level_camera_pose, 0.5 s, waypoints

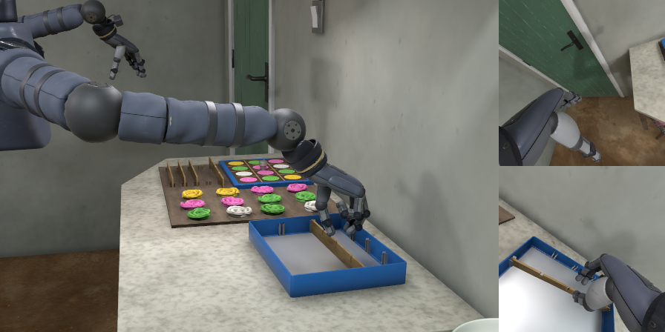R 166 373 1025, 3 100 2, 98 -4 18, 18, tips 15 30 124, 23 63 126, 6 63 125, -10 40 66, -21 39 60. L -390 171 1908, 0 100 0, -68 0 -73, 96, tips 15 12 123, 21 -106 124, 4 -106 125, -13 -107 122, -28 -104 102. Base. Camera 436, 0 24 97, 100 0 0
R541593506503600502598496518018t500500500i500500500m500500500r500500500l500500500 L402543727500600500432500427096t500500500i500500500m500500500r500500500l500500500 B500500500

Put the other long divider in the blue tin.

R530582530503600502598497518018t500499500
